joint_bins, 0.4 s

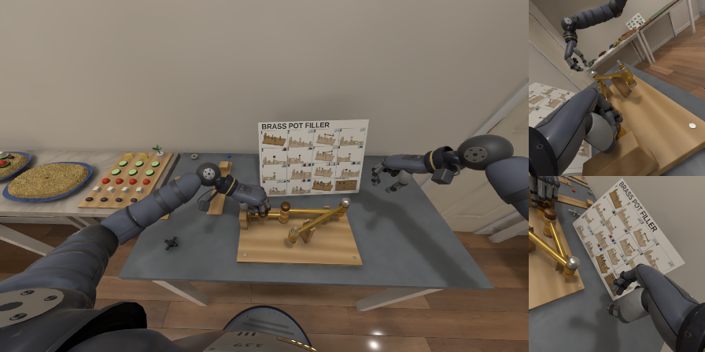R joints 55 65 -49 101 88 -65 -16, 540 -302 182, 0 0 -100, 71 70 0, 22, tips 15 29 124, 23 66 126, 7 65 125, -10 40 66, -22 39 60. L joints 34 42 -46 105 99 -63 -52, 426 70 81, -8 -33 -94, -2 94 -33, 0, tips 21 -45 80, 17 -52 126, 7 -44 74, -10 -40 66, -23 -39 60. Torso joints 759. Base. Camera 128 11 610, 67 11 -73, 16 -99 0

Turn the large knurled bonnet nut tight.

129 126 128 126 128 127 127 58 128 128 128 128 128 128 128 128 128 128 128 128 128 128 128 136 123 131 105 137 117 114 0 128 128 128 128 128 128 128 128 128 128 128 128 128 128 128 128 128 128 128
